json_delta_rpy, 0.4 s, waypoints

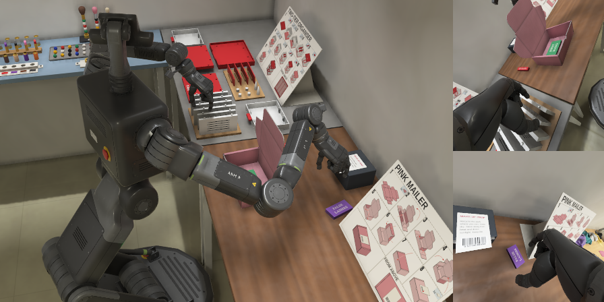R 542 -373 954, 0 0 -100, 49 -87 0, 48, tips 15 4 125, 15 90 125, 6 44 74, -10 40 66, -21 39 59. L 388 187 942, 0 0 -100, -55 83 0, 33, tips 15 -13 125, 15 -80 125, 7 -44 74, -10 -41 66, -21 -39 59. Base. Camera -459 -1198 2088, 44 63 -65, 83 -56 1

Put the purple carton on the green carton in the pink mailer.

{"right": {"position": {"x": 5.4, "y": -48.3, "z": -81.6}, "rotation": {"roll": -0.2, "pitch": -0.1, "yaw": -25.9}, "thumb": {"thumb_x": 0.0, "thumb_y": -0.3, "thumb_z": 0.0}, "index": {"index_x": 0.0, "index_y": -0.2, "index_z": 0.0}, "middle": {"middle_x": 0.0, "middle_y": 0.0, "middle_z": 0.1}, "ring": {"ring_x": 0.0, "ring_y": 0.0, "ring_z": -0.1}, "little": {"little_x": 0.3, "little_y": 0.0, "little_z": -0.1}}, "left": {"position": {"x": 0.0, "y": 0.3, "z": 0.0}, "thumb": {"thumb_x": 0.3, "thumb_y": 0.6, "thumb_z": 0.0}, "middle": {"middle_x": 0.0, "middle_y": 0.0, "middle_z": 0.1}, "ring": {"ring_x": 0.0, "ring_y": 0.0, "ring_z": -0.5}, "little": {"little_x": 0.2, "little_y": 0.0, "little_z": 0.0}}, "base": {"forward": 0.0, "left": 0.1, "turn_left": 0.0}}
